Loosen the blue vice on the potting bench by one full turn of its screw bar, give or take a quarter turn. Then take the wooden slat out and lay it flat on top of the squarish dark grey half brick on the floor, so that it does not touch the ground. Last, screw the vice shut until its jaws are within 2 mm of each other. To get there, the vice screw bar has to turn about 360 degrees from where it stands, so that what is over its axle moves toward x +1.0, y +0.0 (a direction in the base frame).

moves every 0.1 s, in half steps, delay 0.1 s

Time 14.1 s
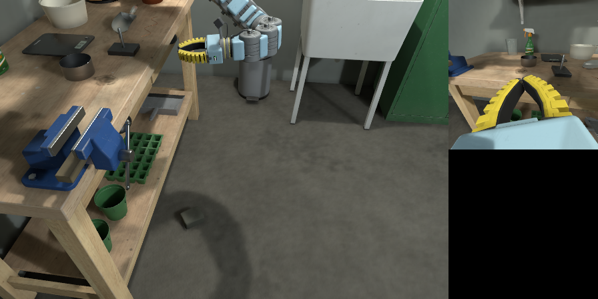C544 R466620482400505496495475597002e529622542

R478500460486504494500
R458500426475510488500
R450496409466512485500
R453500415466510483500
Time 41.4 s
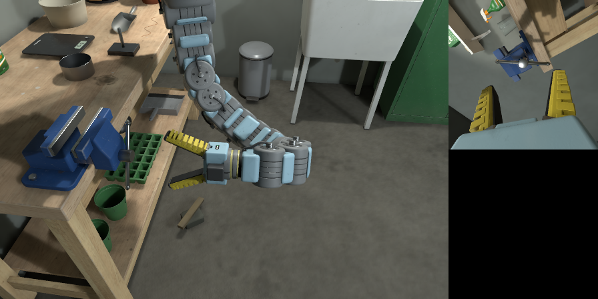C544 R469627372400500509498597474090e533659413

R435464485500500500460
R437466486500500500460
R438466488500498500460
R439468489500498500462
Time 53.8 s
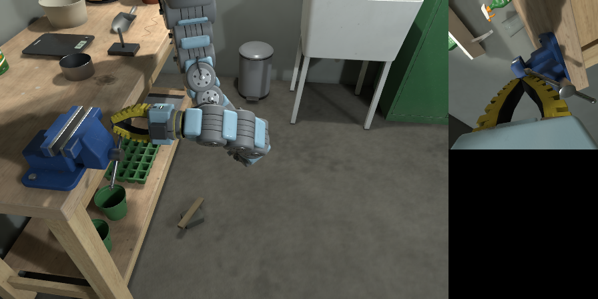C544 R441618393400500508498596473000e520663420

R502582537
R500586517
R497590500e483548531
R493584470
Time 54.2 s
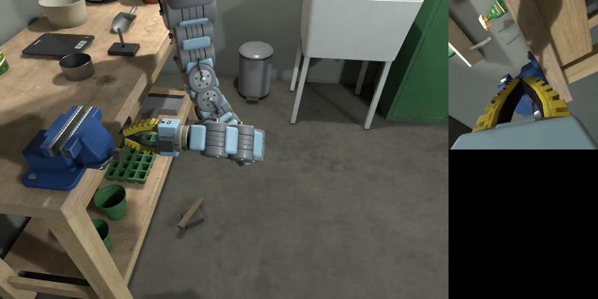C544 R441636396400499509497596474000e516676430

R491572448
R490554432
R487544426
R487516421
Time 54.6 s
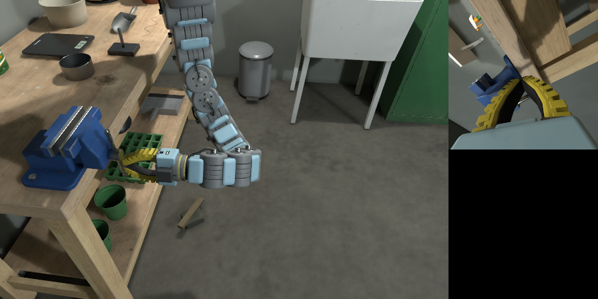C544 R439648383400499510497596474000e511680423

R486494408
R487470412
R488452422
R491432439
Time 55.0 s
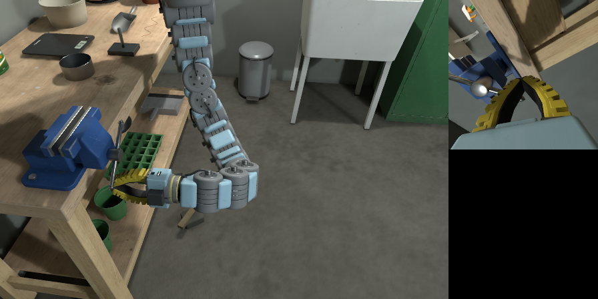C544 R437643366400500509497596474000e508673408

R491420456
R493412479e508442462
R494410489e510448473
R498412518e514456489
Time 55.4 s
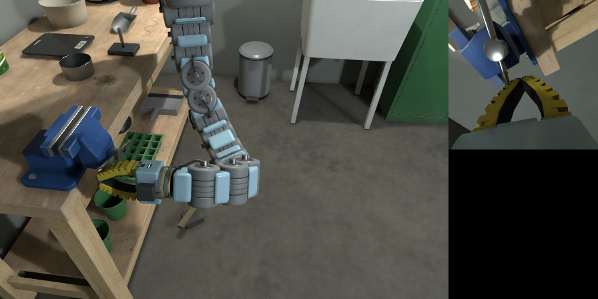C544 R436628361400501509498596474000e508663400

R502424545e518464504
R503438564
R505446568
R508472576
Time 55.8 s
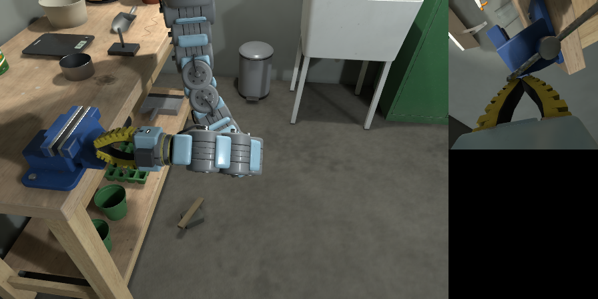C544 R437611372400501508499596473000e514655402

R510500591
R512524589
R510542582
R508558568e509552569
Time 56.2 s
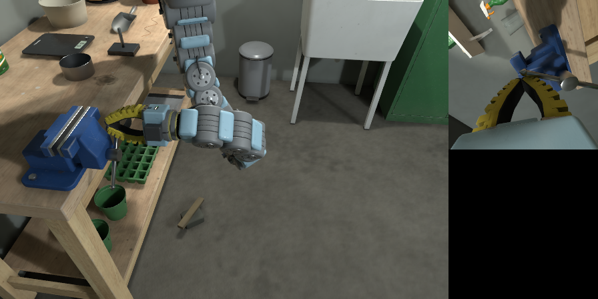C544 R439614388400501508498596473000e517659411

R505572554
R502582528
R500586514
R496584487
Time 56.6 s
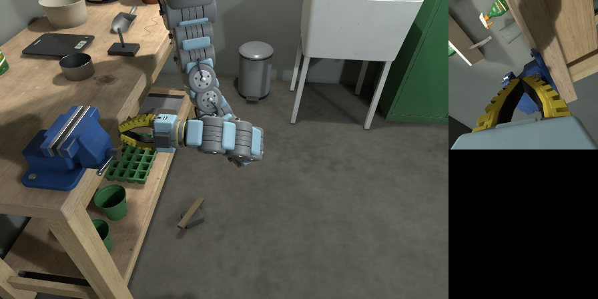C544 R440632397400500509497596473000e515675428

R492572463
R493542467
hold
hold
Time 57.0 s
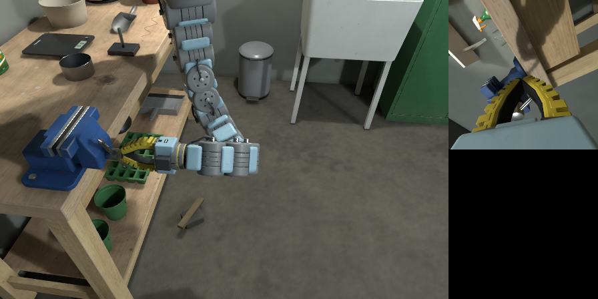C544 R439641392400500509497596474000e512680428

hold
R497524475e500502492
R492546449
R488542428
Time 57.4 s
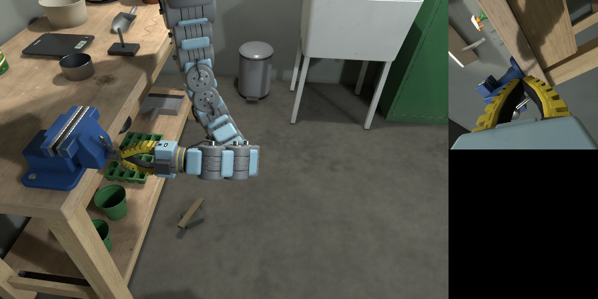C544 R438646386400500509498596474000e511680425

R487520423
R487494415
R487472415
R488452422
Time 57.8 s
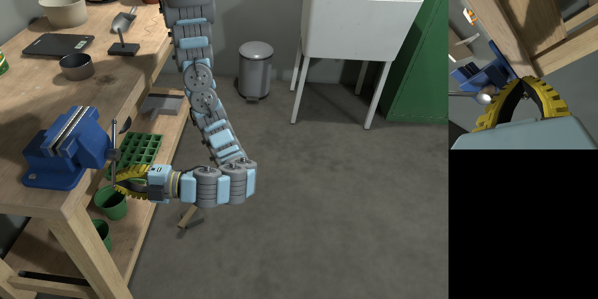C544 R436646370400500509497596474000e507676411

R489436438
R491426459
R493418476
R496414487e510448470
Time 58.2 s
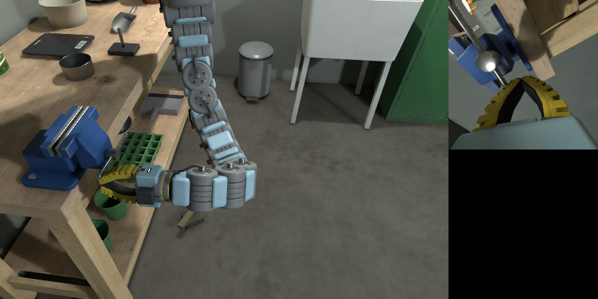C544 R435631362400500509498596474000e506665400

R497412508e516452485
R500422540
R504436558
R505446565
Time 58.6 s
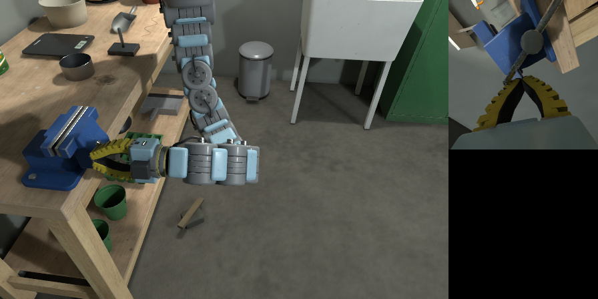C544 R435615369400501508498596473000e510657400

R506462572
R510492585
R510514588
R510534582e519538565
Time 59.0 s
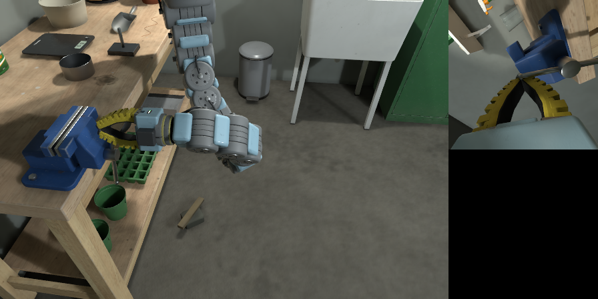C544 R437612385400501508499596473000e514659409

R509548572
R506566558
R504576541
R501582521
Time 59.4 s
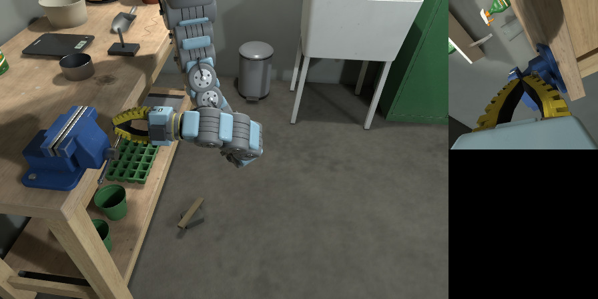C544 R438624395400500507498596473000e515671424

R498586510
R495584483
R491576459e486530503
R489562440
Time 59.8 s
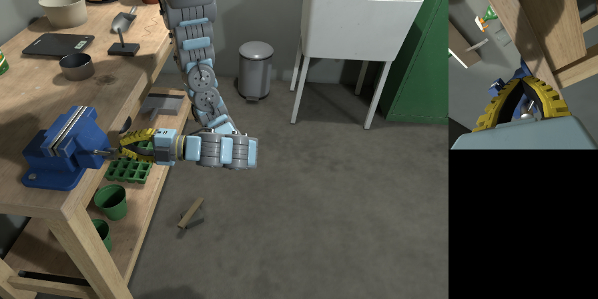C544 R437641393400499509496596474000e510681429

R488550431
R487538426
R487508421
R488480416
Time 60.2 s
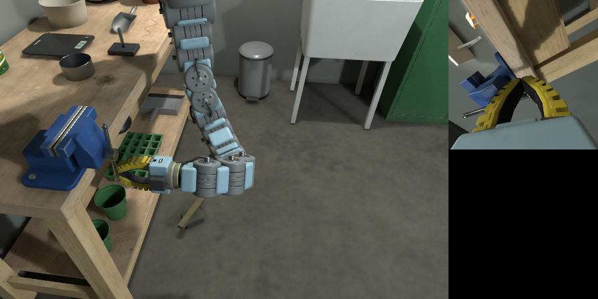C544 R435648378400500510497596474000e506680418

R490460426
R494470453
hold
hold
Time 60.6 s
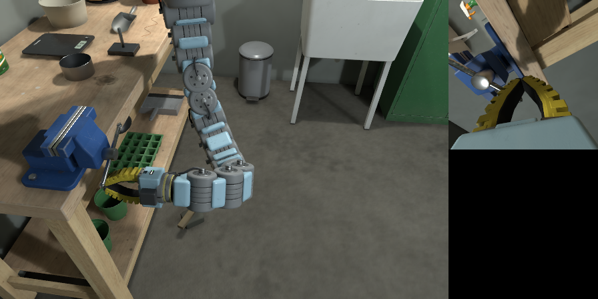C544 R434642367400500509498596474000e505674409

hold
hold
hold
R520504503
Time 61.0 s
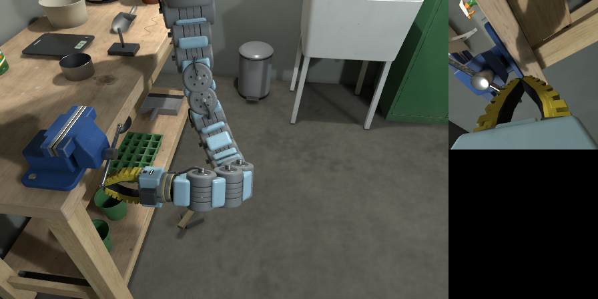C544 R434643368400500509498597474000e505674409

R544506508500500500523
R571504504
R585500498500500500540e562486506
R595494494500500500540e576474507
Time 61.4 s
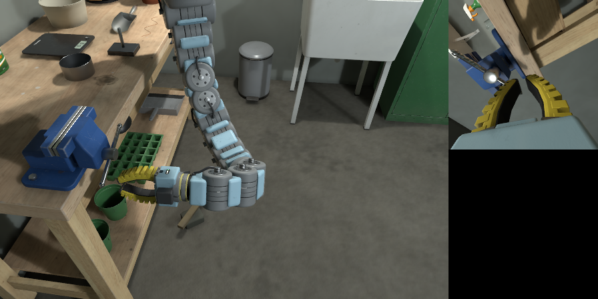C544 R447644368400500508498597474033e515674411

R595490494500500500540e572468502
R588488495500500500539e558472499
R572488497e542478495
R541494496e523488495
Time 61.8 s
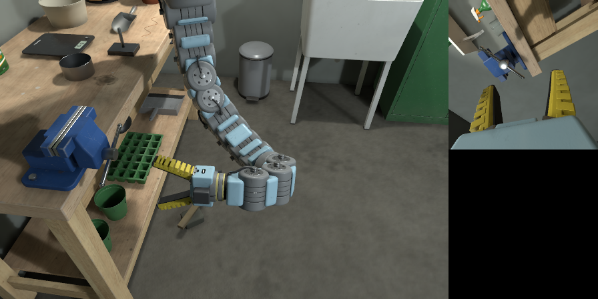C544 R466641367400500508498597474092e528668412

Re506496494
R499500501
hold
hold
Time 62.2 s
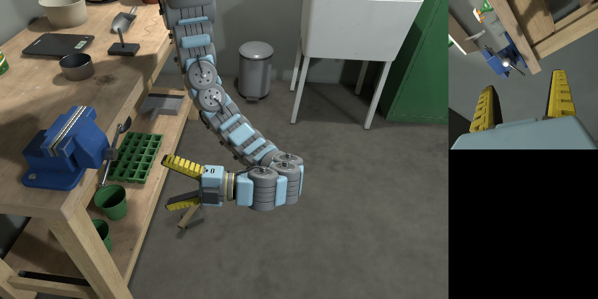C544 R468641367400500508498597474092e529668412

hold
hold
hold
hold
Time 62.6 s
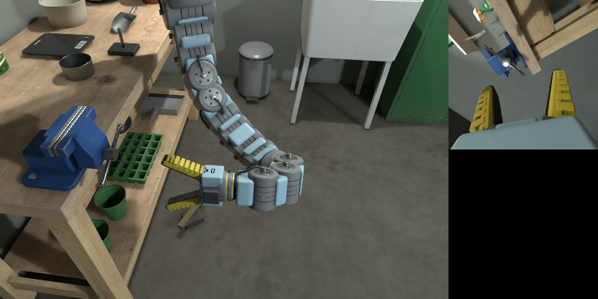C544 R468641367400500508498597474092e529668412

hold
hold
hold
hold
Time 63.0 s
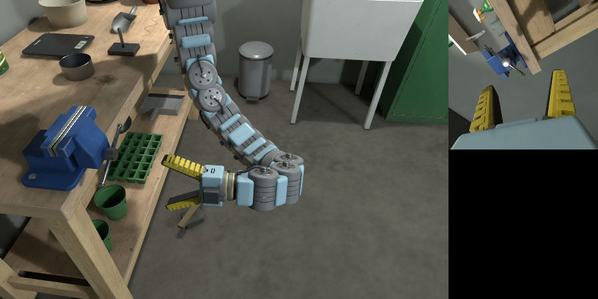C544 R468641367400500508498597474092e529668412

hold
hold
hold
hold
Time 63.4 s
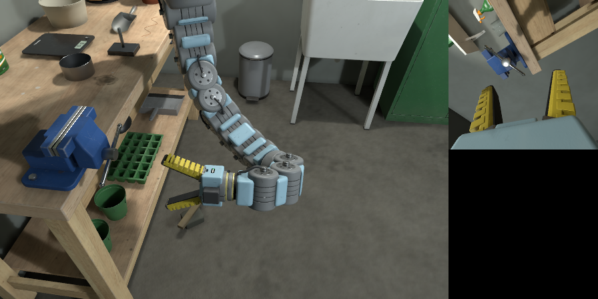C544 R468641367400500508498597474092e529668412

done
